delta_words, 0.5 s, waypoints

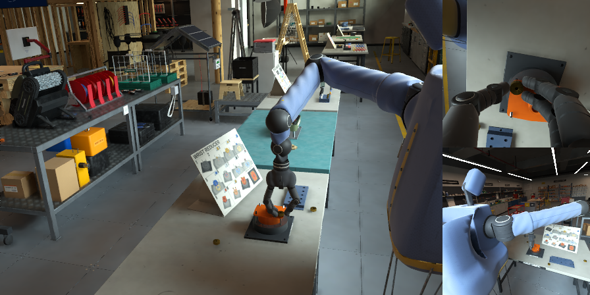R 194 768 1401, 0 100 0, -98 0 19, 22, tips 0 -24 177, 15 20 177, -15 21 177. Base. Camera 871, -2 33 94, 100 5 0

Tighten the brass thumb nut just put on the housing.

R up 5 away 1 ccw 22 open 4t500500500i500503501m500502501 B500500500
